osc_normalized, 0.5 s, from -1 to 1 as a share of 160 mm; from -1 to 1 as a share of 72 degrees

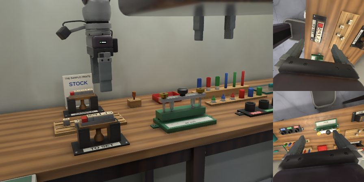R 323 -134 282, 0 0 -100, 0 100 0, 94. L 358 196 173, 1 1 -100, 100 -1 1, 94. Base. Camera -267 331 309, 91 -34 -25, -36 -93 -3

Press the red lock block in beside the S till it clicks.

done
